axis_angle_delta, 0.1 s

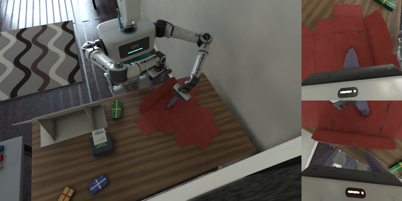R 279 93 89, 0 -1 -100, 25 -97 1, 110. L 448 102 19, -4 -55 -83, -95 -24 21, 0. Base. Camera 876 -334 1042, -44 29 -85, 50 87 3

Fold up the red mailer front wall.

right position: 0.2 -0.4 -1.9; rotation: -0.07 0.00 1.00 0.6
left position: -0.1 0.1 -1.2; rotation: 0.89 0.45 0.04 0.6
base: 0.0 0.0 0.0
